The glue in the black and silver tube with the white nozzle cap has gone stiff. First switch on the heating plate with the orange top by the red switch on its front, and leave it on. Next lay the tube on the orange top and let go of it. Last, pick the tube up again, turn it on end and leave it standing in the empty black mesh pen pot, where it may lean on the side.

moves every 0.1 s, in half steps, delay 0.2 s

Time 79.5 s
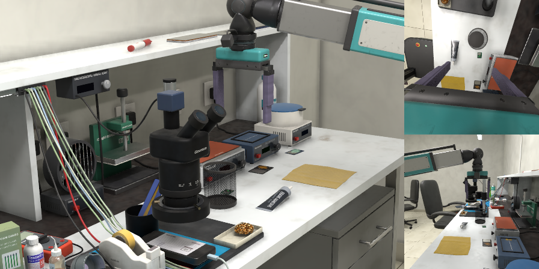C515 R523596659500600500420500560128e546531652

hold
R498502501500504500500
R496508502499510503460
R494516506498518505460
R493524508499528507460
R491530509500534509460
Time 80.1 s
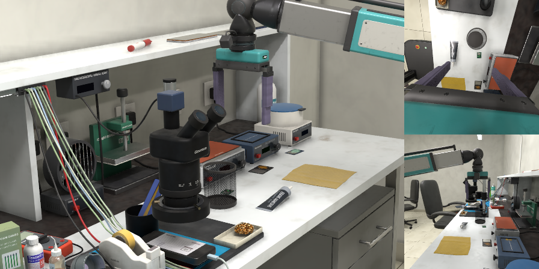C515 R522597659498600499424499565113e547532652

R494532510498536510460
R493530508499538512460
R490530507499538512478
R488530504498538510500
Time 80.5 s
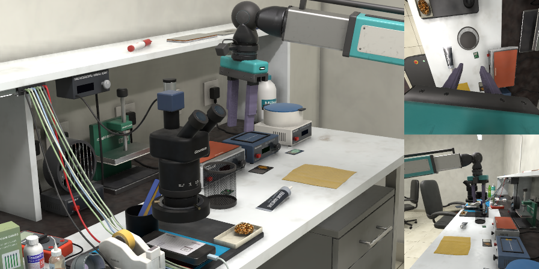C515 R521604662491600500444495583033e550538653

R489530506498538510500
R490532507499536512500
R493532508499536512500
R491532509498538510500
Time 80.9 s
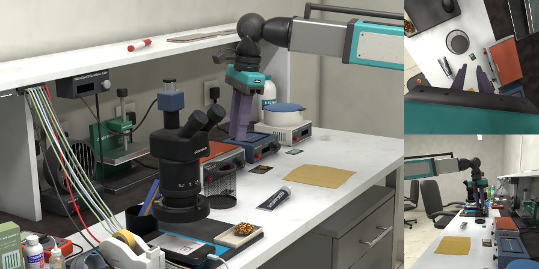C515 R519611663484599503469492595030e553544653

R489534508498538510500
R489534506498538510500
R490532503499538512500
R491530505499538512500
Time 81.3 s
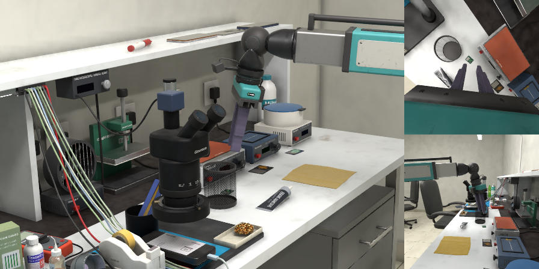C515 R517618664478597507498492600030e556551652

R489532506498536510500
R489532508498536510500
R487528509498538510500
R489528508499538512500
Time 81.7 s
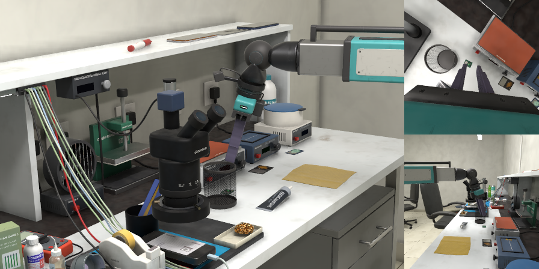C515 R514625666473595514529495596030e557558649

R487528509499538512500
R488530511498534510500
R483532511498530508500
R483530511498520505500
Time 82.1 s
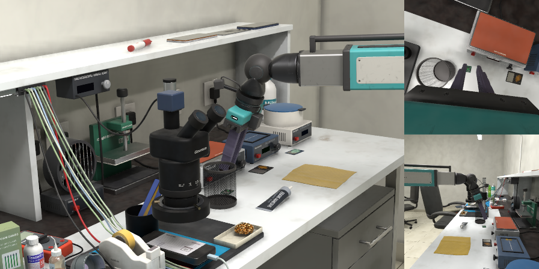C515 R512631668470593520551498586030e556564647

R487524509499510503500
R492514506501504502500
hold
hold
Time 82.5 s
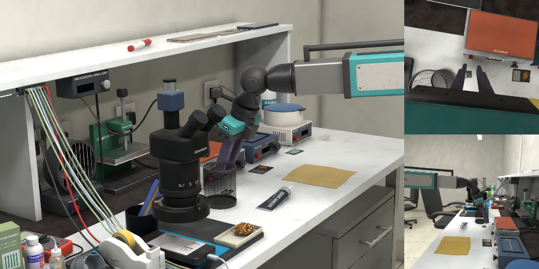C515 R509636670470593522560500580030e554569647

R498502501
R488514504
R480526504
R476526506
R477518508500500500479
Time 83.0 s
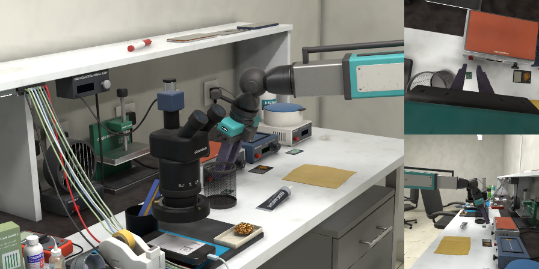C515 R507638670470593522560500580030e551571648

R486508508
R495500503
hold
hold
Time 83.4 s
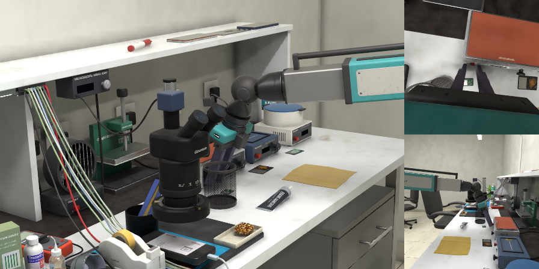C515 R503641672470593522560500580030e548574649

hold
hold
R500496500500500500496
R500492500500500500504
R500490500
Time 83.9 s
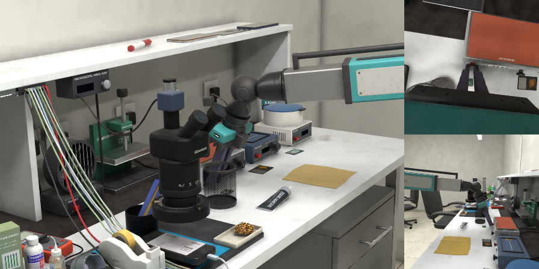C515 R503641671470593522560500580013e548573649

R500488500
hold
hold
hold
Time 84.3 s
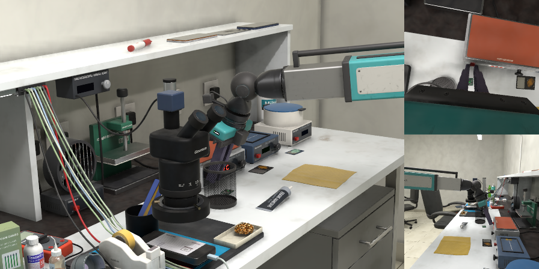C515 R503639671470593522560500580013e548572649

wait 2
R500500500500500500514
R502500499500500500511
hold
R502500499
R507496496500498500500
R516488492500492500500
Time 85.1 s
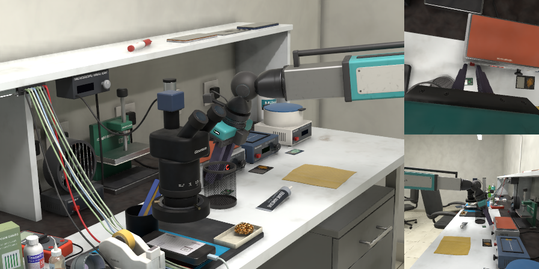C515 R504639671470593522560500580024e548572649

R526482486501482497500
R532480483501474493500
R536480483501468493500
R537480485501464493500
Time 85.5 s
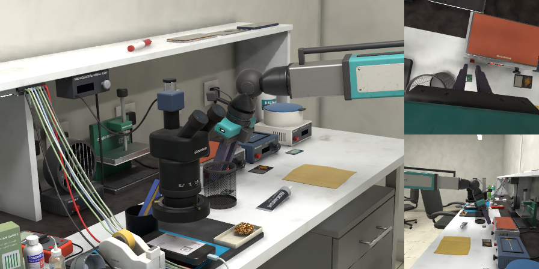C515 R508636669469593520552499585024e554569648

R537482485501464493500
R534484487500464491500
R534488487502462490500
R534490484502462492500
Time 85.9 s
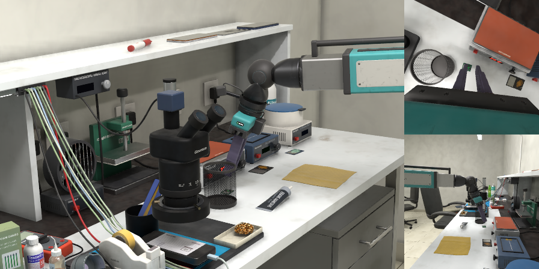C515 R516632666470594513528496596024e561564650

R535490481501462493500
R535490481500464491500
R538492482500464491500
R539494484502464492500
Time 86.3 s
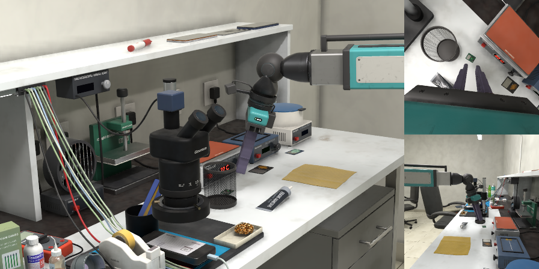C515 R523630663473596506500494600024e566562651

R539496484502462492500
R537496480500462491534
R535496481500464491500
R537496485501464493500
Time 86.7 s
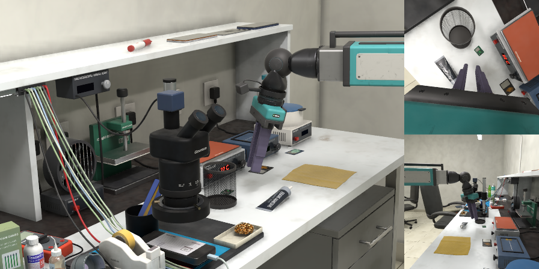C515 R531629659478598500473494596024e570560651

R539500484501462493500
R537502485502462490500
R535506486502464490500
R533510485501464493500
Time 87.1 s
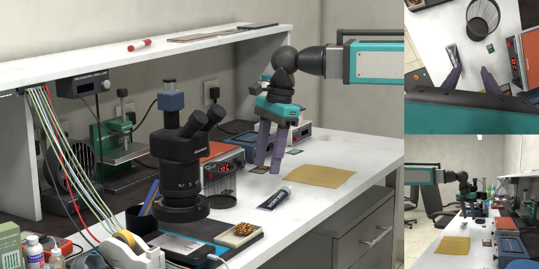C515 R540629656485599495445496583058e574559650

R531516486501464493500
R526520486501466493500
R519518490501474493500
R513512495500484496500
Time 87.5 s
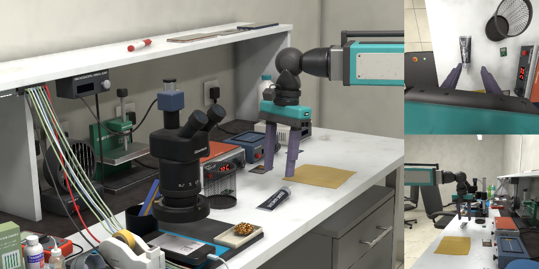C515 R546631653491599493427498568058e575561649

R506506499501492497500
R502502499
hold
hold
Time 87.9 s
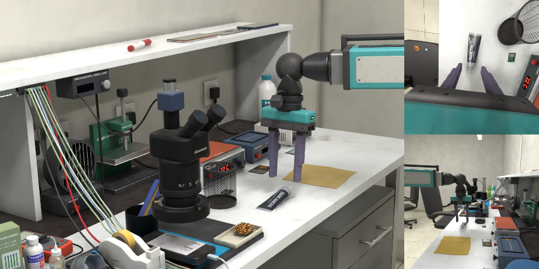C515 R549633652495600493420500560058e575563648

hold
R500512500
R500526500
R499540498
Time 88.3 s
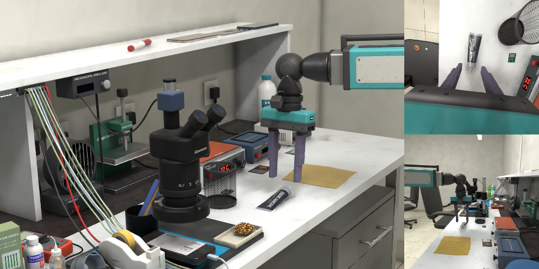C515 R549634652495600493420500560058e575563648

R497546499
R497536499
R500522500500500500468
R503510501
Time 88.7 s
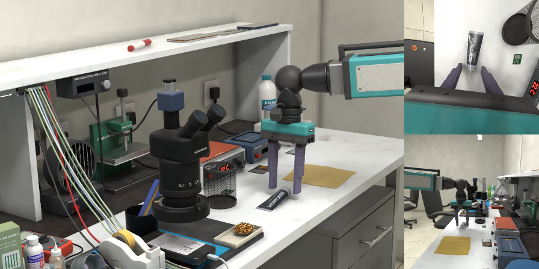C515 R548643652495600493420500560058e575570648

hold
R501502502
hold
hold
